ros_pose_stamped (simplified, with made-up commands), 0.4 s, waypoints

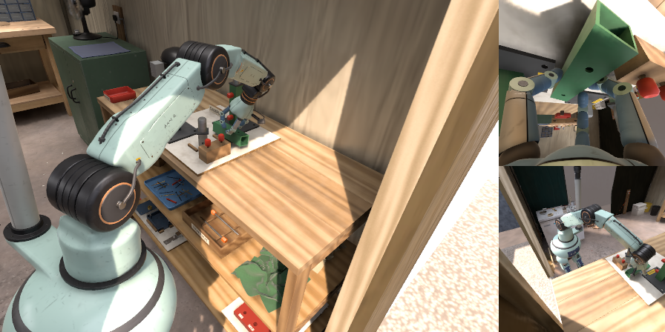R 611 159 72, -13 45 -89, -92 27 27, 34, tips 0 -40 147, 11 11 145, -16 12 143. Base. Camera -240 -460 630, 70 43 -57, 55 -84 5
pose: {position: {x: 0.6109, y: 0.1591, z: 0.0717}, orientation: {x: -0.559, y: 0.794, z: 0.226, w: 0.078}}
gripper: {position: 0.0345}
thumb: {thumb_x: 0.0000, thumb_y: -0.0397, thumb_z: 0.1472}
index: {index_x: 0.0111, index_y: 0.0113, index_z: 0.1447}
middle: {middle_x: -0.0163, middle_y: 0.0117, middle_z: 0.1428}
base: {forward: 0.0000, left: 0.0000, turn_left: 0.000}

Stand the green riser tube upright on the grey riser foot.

pose: {position: {x: 0.6139, y: 0.1563, z: 0.0612}, orientation: {x: -0.552, y: 0.797, z: 0.225, w: 0.101}}
gripper: {position: 0.0203}
thumb: {thumb_x: 0.0000, thumb_y: -0.0171, thumb_z: 0.1403}
index: {index_x: 0.0101, index_y: -0.0077, index_z: 0.1387}
middle: {middle_x: -0.0216, middle_y: 0.0014, middle_z: 0.1418}
